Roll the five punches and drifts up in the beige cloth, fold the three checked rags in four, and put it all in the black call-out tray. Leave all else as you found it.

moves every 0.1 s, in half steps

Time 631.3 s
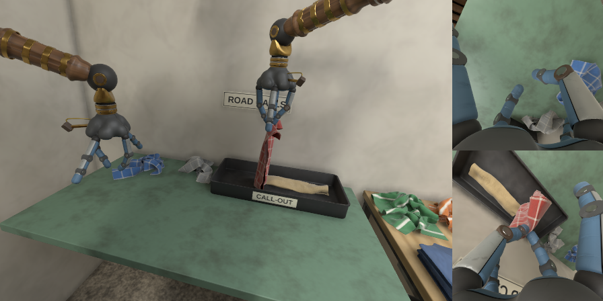C522 R542549448501600500403501526000t500491680i616500677m500511680r384500677e590450359 L407590421500600500403500525031t500525679i646500658m500475679r354500657e320479380

R500506502500498502500
R500514508
R493522512
R487530511
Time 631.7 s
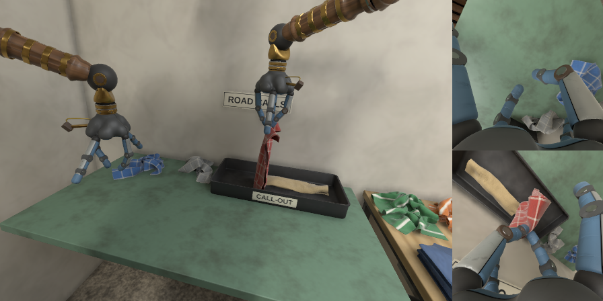C522 R541553451500600500403500525000t500491680i616500677m500511680r384500677e588453360 L407590421500600500403500525031t500525679i646500658m500475679r354500657e320479380

R481534509e475522521
R478534505
R476528507
R472528504
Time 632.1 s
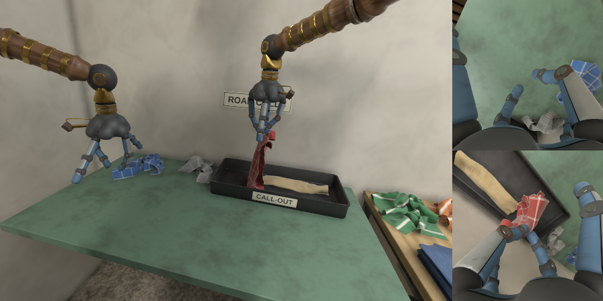C522 R535561453500600500403500525000t500491680i616500677m500511680r384500677e584457364 L407590421500600500403500525031t500525679i646500658m500475679r354500657e320479380

R472526504
R470526504
R470526506
R470526504e467520522
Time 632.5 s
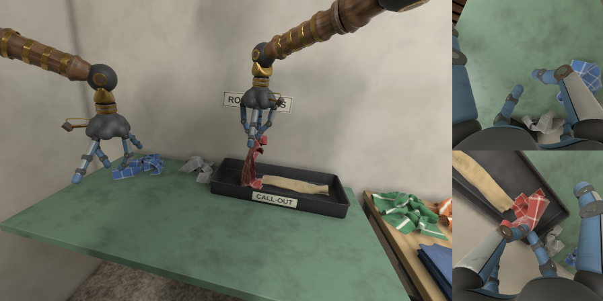C522 R529566454500600500403500525000t500491680i616500677m500511680r384500677e579462368 L407590421500600500403500525031t500525679i646500658m500475679r354500657e320479380

R468524504
R468522506
R468524504
R470524506
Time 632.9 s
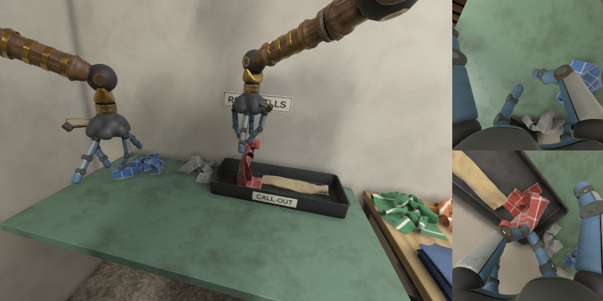C522 R522572456500600500403500525000t500491680i616500677m500511680r384500677e573466371 L407590421500600500403500525031t500525679i646500658m500475679r354500657e320479380

R468524506
R468522504
R468522504e465518514
R468522504e459518520
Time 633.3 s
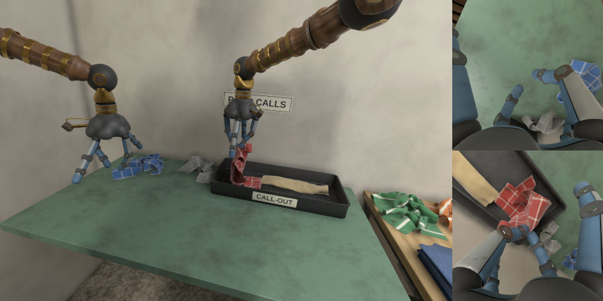C522 R514578458500600500403500525000t500491680i616500677m500511680r384500677e566470374 L407590421500600500403500525031t500525679i646500658m500475679r354500657e320479380

R468520506
R468522504
R468520506
R466522504
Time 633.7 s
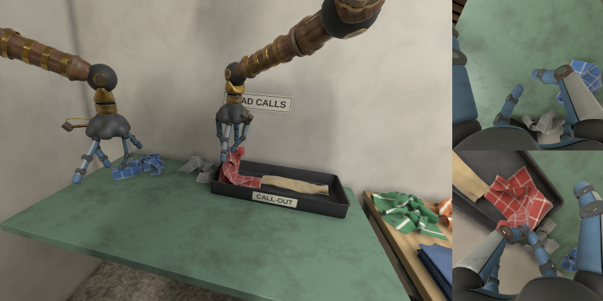C522 R506584460500600499403500525000t500491680i616500677m500511680r384500677e559474377 L407590421500600500403500525031t500525679i646500658m500475679r354500657e320479380

R466520504
R466518504
R474514503e461516512
R484510501e469510508
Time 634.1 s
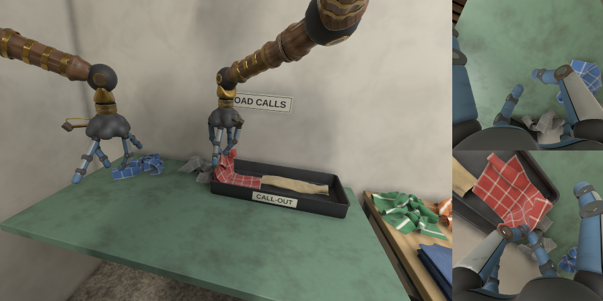C522 R499588461500600499403500525000t500491680i616500677m500511680r384500677e552478379 L407590421500600500403500525031t500525679i646500658m500475679r354500657e320479380

R494502500
hold
hold
hold
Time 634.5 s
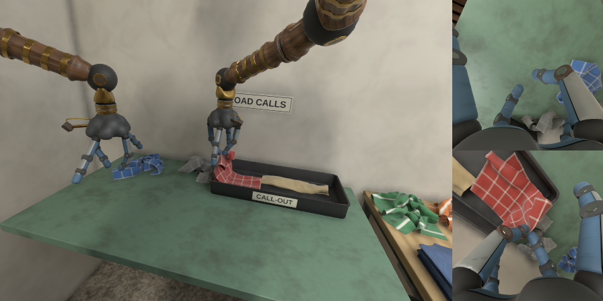C522 R499588462500600500403500525000t500491680i616500677m500511680r384500677e551478379 L407590421500600500403500525031t500525679i646500658m500475679r354500657e320479380

hold
hold
hold
hold
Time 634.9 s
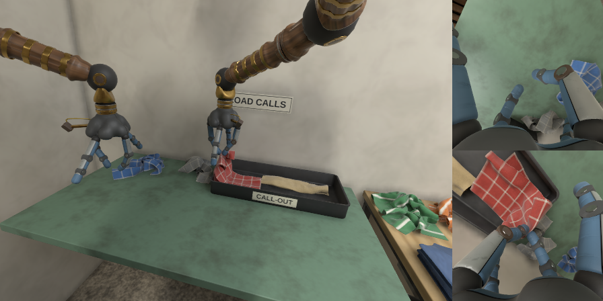C522 R499588462500600500403500525000t500491680i616500677m500511680r384500677e551478379 L407590421500600500403500525031t500525679i646500658m500475679r354500657e320479380

hold
hold
R504506496
R506512496
R514518495
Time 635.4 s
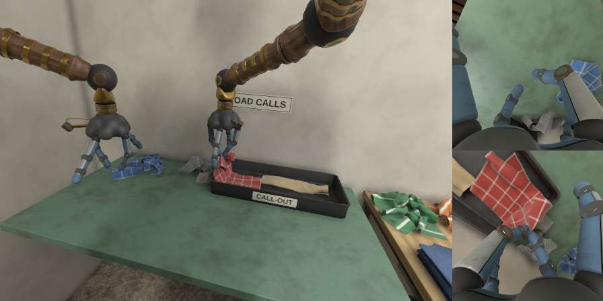C522 R499589462500600500403500525000t500491680i616500677m500511680r384500677e551479379 L407590421500600500403500525031t500525679i646500658m500475679r354500657e320479380

R523520491
R529520490
R531514488502498500500
R533510486
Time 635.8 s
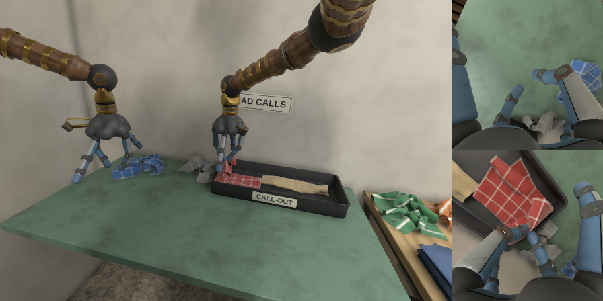C522 R505594460500600500403500524000t500491680i616500677m500511680r384500677e555481377 L407590421500600500403500525031t500525679i646500658m500475679r354500657e320479380

R533508486500498500500e514504495
R533508488500498500500e512504495
R533508488500498500500e512506495
R533508486500498500500
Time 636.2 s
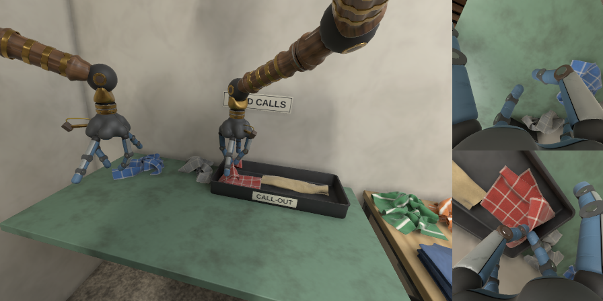C522 R512596458500600500403500523000t500491680i616500677m500511680r384500677e560481375 L407590421500600500403500525031t500525679i646500658m500475679r354500657e320479380

R533510486500496500500
R531512486500496500500
R531514486500496500500
R529514486500494500500
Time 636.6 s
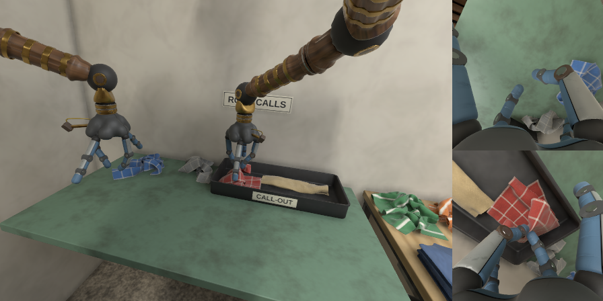C522 R518599455500600500402500520000t500491680i616500677m500511680r384500677e565483373 L407590421500600500403500525031t500525679i646500658m500475679r354500657e320479380

R531514486
R529516486500496500500
R527518487500494500500e504512494
R523514489e502508496
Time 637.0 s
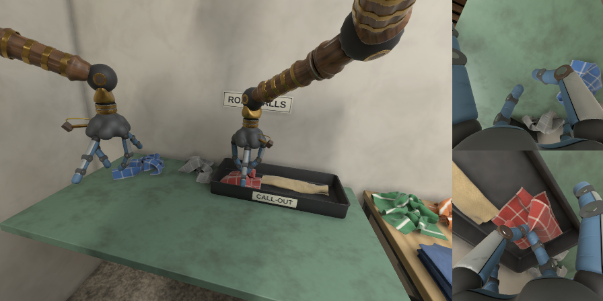C522 R524603453500600500401500517000t500491680i616500677m500511680r384500677e569484371 L407590421500600500403500525031t500525679i646500658m500475679r354500657e320479380

R515508491500498500500
R506502494
hold
hold
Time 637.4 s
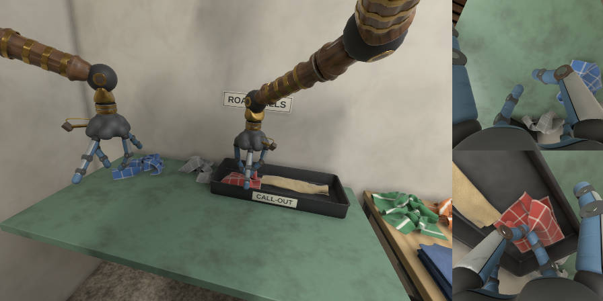C522 R526605452500600500401500515000t500491680i616500677m500511680r384500677e570485370 L407590421500600500403500525031t500525679i646500658m500475679r354500657e320479380

hold
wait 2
R502498496500504500500
R504498496500510500500
R506498496500516500500
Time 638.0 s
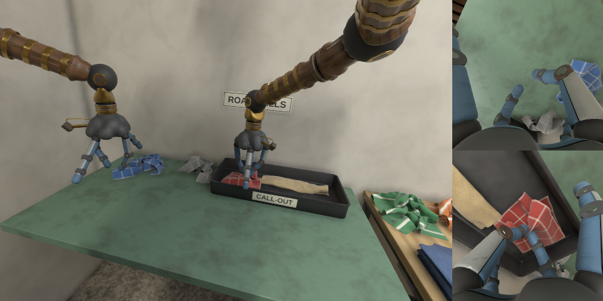C522 R527605452500600500402500518000t500491680i616500677m500511680r384500677e570485370 L407590421500600500403500525031t500525679i646500658m500475679r354500657e320479380

R508498496500522500500
R508498496500526500500
R508498496502524500500
R506498496502518500500e496500502
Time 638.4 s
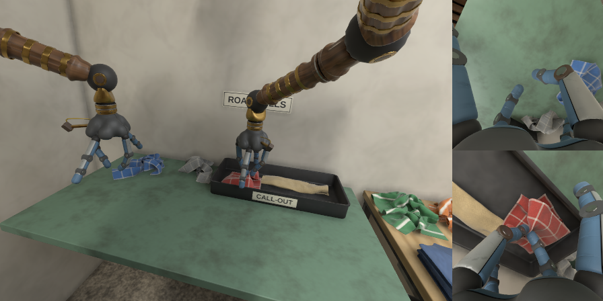C522 R528605452500600500407500536000t500491680i616500677m500511680r384500677e571485369 L407590421500600500403500525031t500525679i646500658m500475679r354500657e320479380

R504498496500512500500
R502498496500506500500
hold
hold
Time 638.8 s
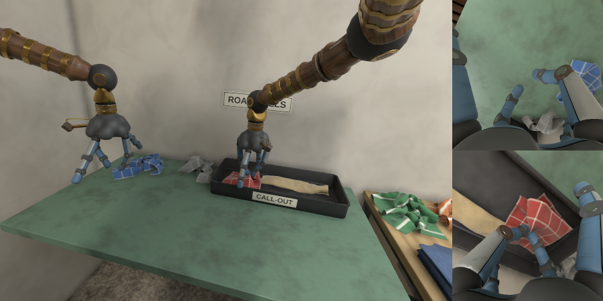C522 R529605452500600500409500541000t500491680i616500677m500511680r384500677e571484369 L407590421500600500403500525031t500525679i646500658m500475679r354500657e320479380

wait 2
Rm500479487
Rt500510493i506500497m500485490r494500497
Rt500497497i517500491m500499496r483500491
Rt500484501i524500485m500512499r478500488
Rt500484500i521500486m500515500r480500487
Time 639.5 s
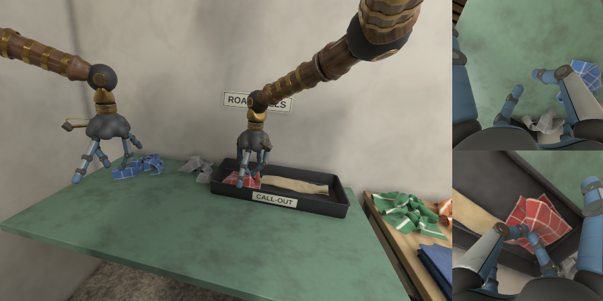C522 R529605452500600500409500541001t500489678i625500672m500510678r375500672e571484369 L407590421500600500403500525031t500525679i646500658m500475679r354500657e320479380

Rt500486501i516500488m500516502r486500489
Rt500496499m500508501r489500491
Ri505500496
hold
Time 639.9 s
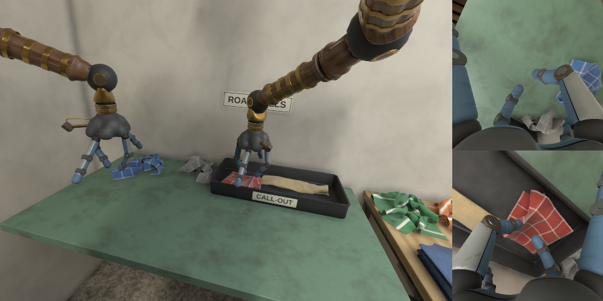C522 R529605452500600500409500541031t500474679i645500658m500525679r356500659e571484369 L407590421500600500403500525031t500525679i646500658m500475679r354500657e320479380

Rm500499500
hold
hold
R502484496t500498500m500502500
R504468492500502500500t500497500m500503500
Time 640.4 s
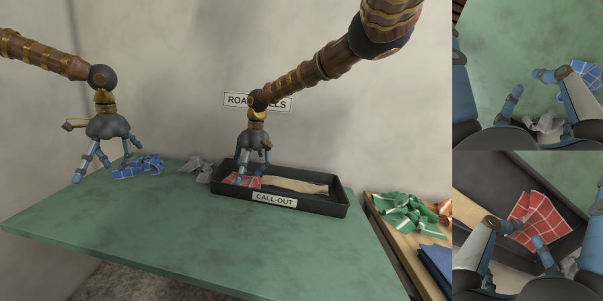C522 R529603451500600500409500541032t500474679i646500658m500525679r354500657e572484369 L407590421500600500403500525031t500525679i646500658m500475679r354500657e320479380

R509452482
R512446469t500499500e533464488
R513452453e539458482
R505464438498500502500e541468476
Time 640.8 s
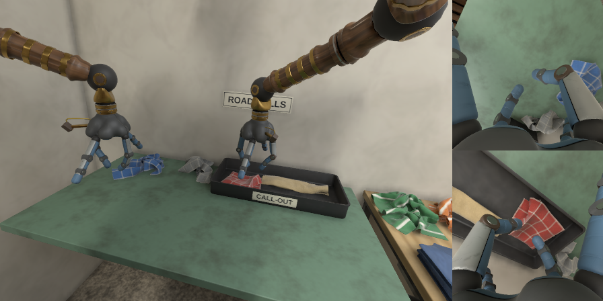C522 R531593444500600501409500542036t500472679i646500658m500527679r354500657e580475366 L407590421500600500403500525031t500525679i646500658m500475679r354500657e320479380

R502474432e540476474
R502480430e535478476
R502482430e531480478
R500484430e529482478
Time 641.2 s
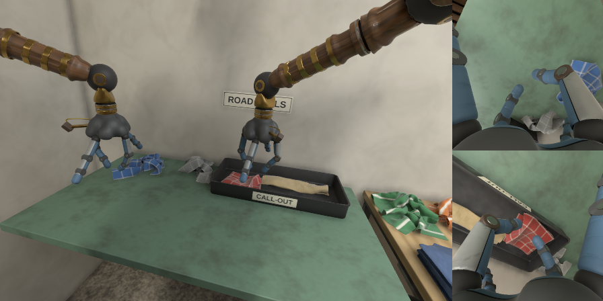C522 R531588429500600500409500542036t500472679i646500658m500527679r354500657e590468359 L407590421500600500403500525031t500525679i646500658m500475679r354500657e320479380

R500484430e529482476
R500486428e527486476
R502486428e528486474
R502486430e525484475
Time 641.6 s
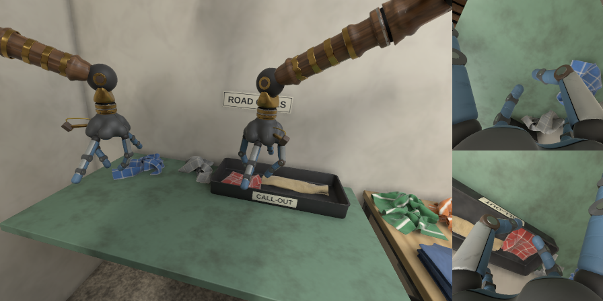C522 R531585415500600500409500542036t500472679i646500658m500527679r354500657e597463353 L407590421500600500403500525031t500525679i646500658m500475679r354500657e320478380

R500486430e525486477
R500486432e521484477
R501486446e515484483
R500494462e509494490
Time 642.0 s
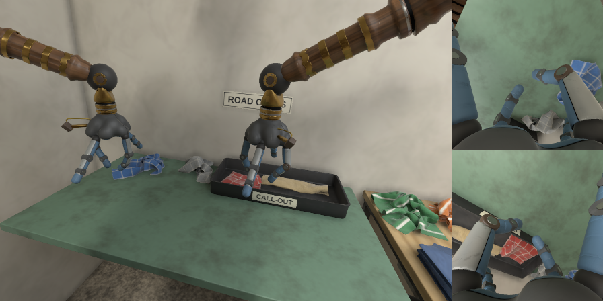C522 R530583401500600500409500542036t500472679i646500658m500527679r354500657e602458347 L407590421500600500403500525031t500525679i646500658m500475679r354500657e320479380

R499498478e502506496
hold
hold
hold
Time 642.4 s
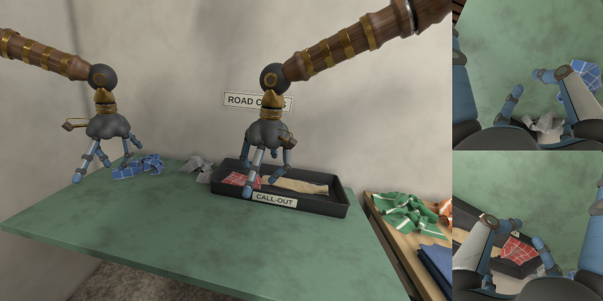C522 R530582399500600500409500542036t500472679i646500658m500527679r354500657e603458346 L407590421500600500403500525031t500525679i646500658m500475679r354500657e320480380

hold
hold
hold
R500500498
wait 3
L495498510t500503500m500497500
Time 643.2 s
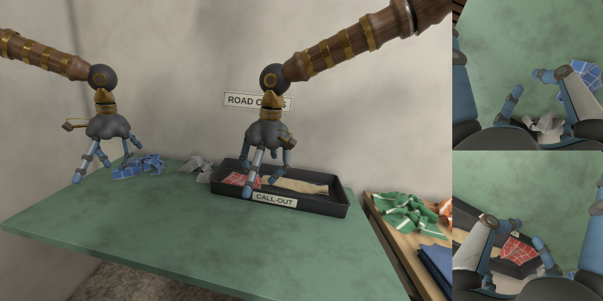C522 R530583399500600500409500542036t500472679i646500658m500527679r354500657e603458346 L407590421500600500403500525031t500525679i646500658m500475679r354500657e320480380

L489500523
L482502539500502500500t500502500m500498500e510492509
L475506551500504500500
L471508556
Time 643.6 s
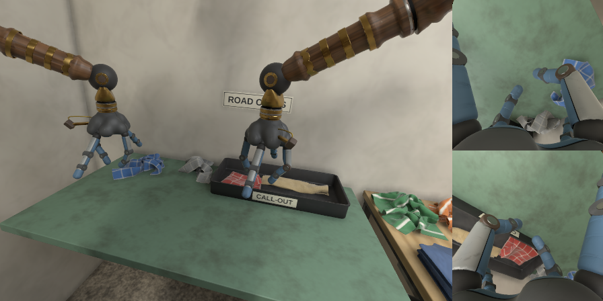C522 R530582399500600500409500542036t500472679i646500658m500527679r354500657e603458347 L403591429500600500404500527036t500528679i646500658m500472679r354500657e321478381

L473510557502504500500
L473508557
L475510557502504500500
L477514557500504500500
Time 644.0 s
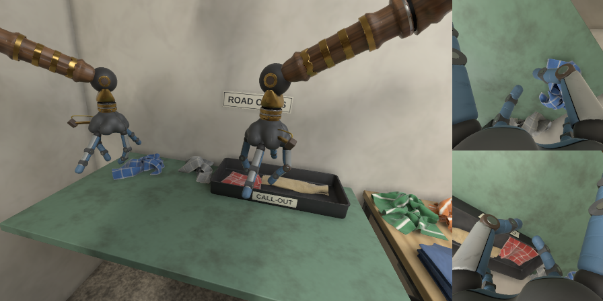C522 R530583399500600500409500542036t500472679i646500658m500527679r354500657e603458347 L397594443500600500405500530036t500528679i646500658m500472679r354500657e323480382

L479518555500504502500e527510524
L479524555502504502500e529514524
L483530551502504500500e529522520
L485538545502504500500
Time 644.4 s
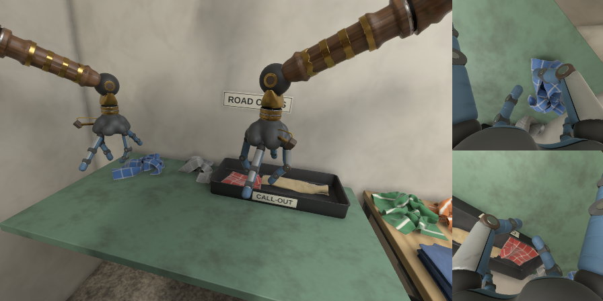C522 R530583399500600500409500542036t500472679i646500658m500527679r354500657e603458347 L393599454500600499405500532036t500528679i646500658m500472679r354500657e328483386

L490544537
L495538526502502500500
L499528512
L500512502
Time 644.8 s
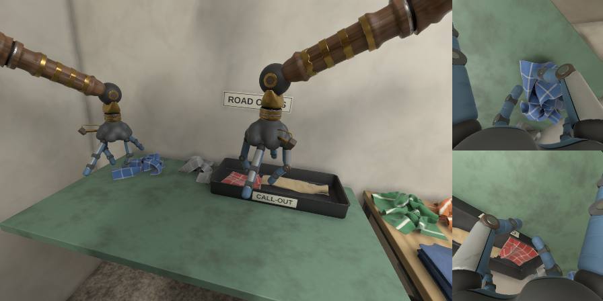C522 R530583399500600500409500542036t500472679i646500658m500527679r354500657e603458347 L390608462500600499406500535036t500528679i646500658m500472679r354500657e333489389

L502502496
hold
hold
L500504500t500498500m500502500
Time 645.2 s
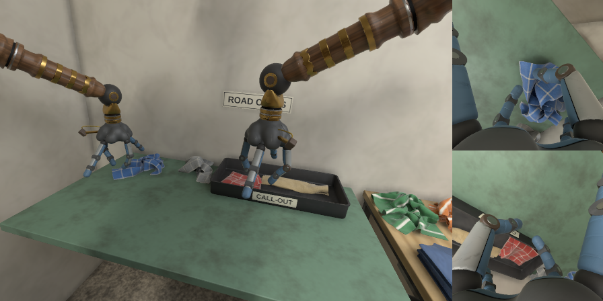C522 R530582399500600500409500542036t500472679i646500658m500527679r354500657e603458347 L391609462500600500406500535036t500528679i646500658m500472679r354500657e333490388

L500512502t500498499m500504498r501500501
L502522502502502500500t500499500m500502500r500500501
L502530504t500498499m500504498r501500501e521518511
L502532504t500495498i497500503m500508497r505500504
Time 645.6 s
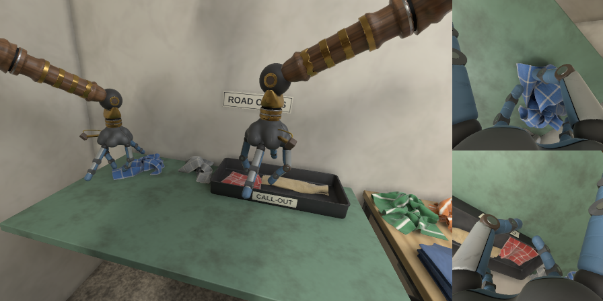C522 R530583399500600500409500542036t500472679i646500658m500527679r354500657e603458347 L390614463500600500406500535031t500526678i646500658m500475678r354500657e335493389

L502530504t500500501i499500500m500501500r501500500
L502524502t500498499i498500501m500504498r499500499
L500514502t500495498i495500504m500507497r500500499
L502506500i492500506m500507497r504500503
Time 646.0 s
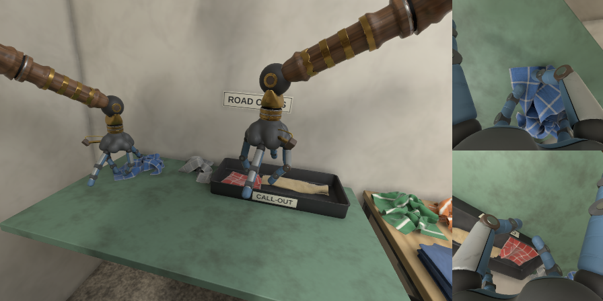C522 R530583399500600500409500542036t500472679i646500658m500527679r354500657e603458347 L391620464500600500406500535022t500522677i643500660m500481676r360500663e338496390

Lt500503502i503500498m500493503r492500493
hold
Lr488500490
Lm500496502r496500496
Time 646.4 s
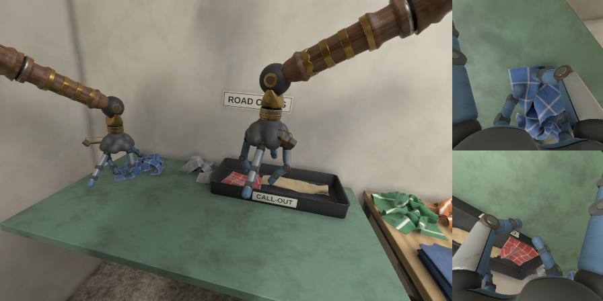C522 R530583399500600500409500542036t500472679i646500658m500527679r354500657e603458347 L391620464500600501406500535030t500525679i646500658m500475678r354500658e338497390

hold
hold
hold
L502500498
L502502498
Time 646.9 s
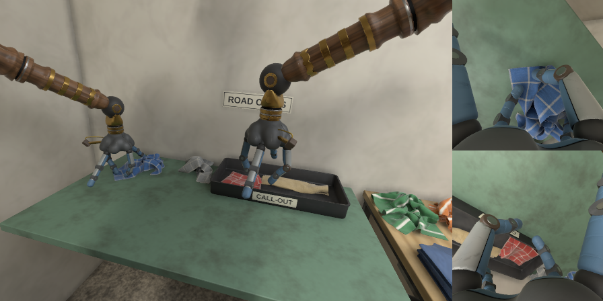C522 R530583399500600500409500542036t500472679i646500658m500527679r354500657e603458347 L391620464500600501406500535031t500525679i646500658m500474679r354500657e338497390

Lt500501500
L500502496
hold
L500502498
Lt500501501
hold
Lt500499501m499502501
Lt500496500m500504500
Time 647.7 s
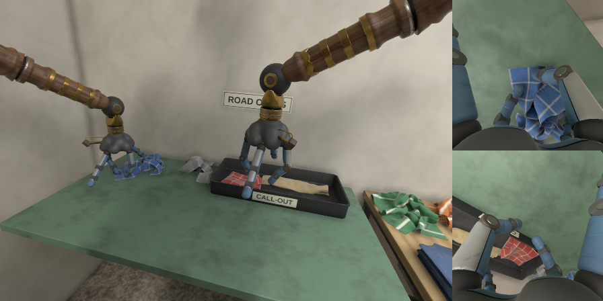C522 R530583399500600500409500542036t500472679i646500658m500527679r354500657e603458347 L391620464500600501406500535029t500524679i646500658m500476679r354500657e338497390

Lt500496500m500505500
Lt500495500m500505500
Lt500496500m500504500
L500504496t500496500m500504500
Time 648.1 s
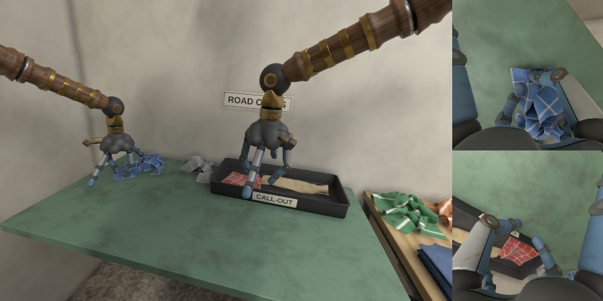C522 R530583399500600500409500542036t500472679i646500658m500527679r354500657e603458347 L391620464500600501406500535017t500518678i646500658m500482678r354500657e338497390

Lt500496500m500504500
L500502496t500497501m500504501
Lt500497501m500504501
Lt500496501m500504501
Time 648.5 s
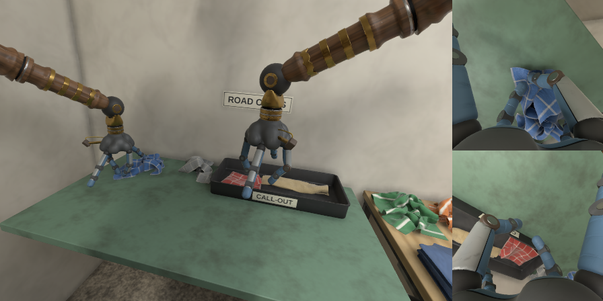C522 R530583399500600500409500542036t500472679i646500658m500527679r354500657e603458347 L391620464500600501406500535007t500513679i646500658m500487679r354500657e338497390

Lt500496500m500505500
Lt500495500m500505500
Lt500495500m500505500
Lm500506502
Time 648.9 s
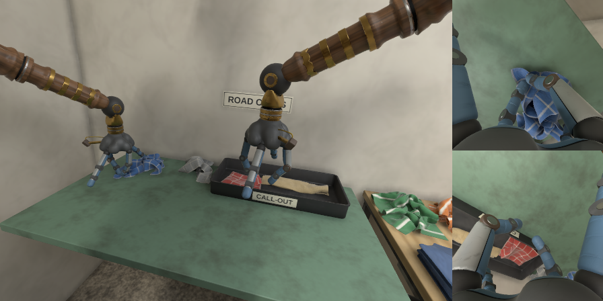C522 R530582399500600500409500542036t500472679i646500658m500527679r354500657e603458347 L391620464500600501406500535000t500509680i646500658m500491680r354500657e338497390

Lt500498499m500504498
Lt500492496i498500502m500510494r504500504
L500506498t500489494i493500506m500513491r508500506
Li490500508m500512493
